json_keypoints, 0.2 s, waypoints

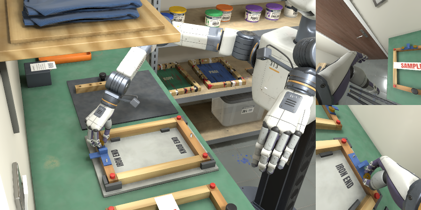R 667 -343 64, 0 0 -100, 99 16 0, 16, tips 16 31 124, 24 60 125, 7 62 126, -10 42 56, -22 41 51. L 611 255 412, 0 0 -100, -97 -24 0, 96, tips 15 12 123, 21 -106 124, 4 -106 125, -13 -107 122, -28 -104 102. Base. Camera 1209 550 924, -56 -62 -56, -76 65 5
{"right": {"points": [667.0, -343.9, 183.8, 649.4, -346.3, 63.8, 684.6, -340.5, 63.8], "thumb": [15.5, 30.5, 124.4], "index": [23.5, 59.9, 125.4], "middle": [6.8, 62.3, 125.5], "ring": [-10.5, 42.4, 56.1], "little": [-21.9, 41.4, 51.3]}, "left": {"points": [610.9, 255.0, 531.8, 554.7, 241.0, 411.7, 667.5, 268.4, 411.8], "thumb": [15.1, 12.0, 123.1], "index": [21.1, -105.7, 124.2], "middle": [4.0, -106.2, 125.3], "ring": [-12.5, -106.9, 121.5], "little": [-28.1, -104.4, 102.2]}, "base": [0.0, 0.0, 0.000]}

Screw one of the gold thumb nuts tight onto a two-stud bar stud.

{"right": {"points": [667.0, -343.9, 183.8, 656.7, -343.4, 63.8, 677.4, -343.5, 63.8], "thumb": [17.5, 59.1, 113.2], "index": [21.2, 46.6, 120.5], "middle": [5.3, 47.2, 119.0], "ring": [-10.7, 42.7, 55.7], "little": [-21.2, 40.5, 51.9]}, "left": {"points": [611.3, 254.9, 531.6, 555.1, 240.9, 411.5, 667.8, 268.4, 411.7]}, "base": [0.0, -0.1, 0.000]}
